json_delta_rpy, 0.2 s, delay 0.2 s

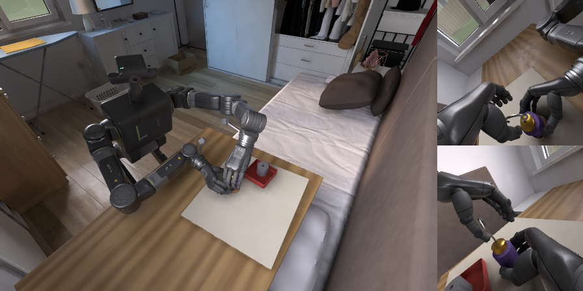R 624 59 57, 69 60 -40, 68 -73 7, 40, tips 16 19 124, 21 75 125, 4 75 125, -12 73 121, -27 69 109. L 646 38 127, 0 -1 -100, -19 98 -1, 57, tips 15 -11 124, 21 -82 125, 4 -83 125, -12 -83 122, -28 -85 109. Base. Camera 995 -364 779, -53 51 -68, 72 70 -4

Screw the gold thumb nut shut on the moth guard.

{"right": {"grip": 0.27}, "left": {"position": {"x": 0.7, "y": -0.7, "z": 0.1}}}
